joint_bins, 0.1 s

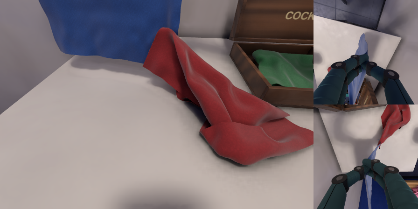R joints 125 40 -87 72 118 -85 -118, 509 -1 312, 11 14 -98, -99 6 -10, 0, tips 0 0 144, 12 1 146, -12 6 147. L joints 118 71 -86 83 116 -91 -132, 513 253 313, 11 -12 -99, 98 18 8, 0, tips 0 -2 143, 12 -2 145, -12 -5 148. Torso joints 481. Base. Head 6 41. Camera 192 8 183, 75 8 -66, 10 -99 0

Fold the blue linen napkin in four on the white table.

127 126 127 122 127 131 124 0 128 128 128 128 128 128 128 128 128 126 126 129 123 126 132 125 0 128 128 128 128 128 128 128 128 128 128 128 128 128 128 128
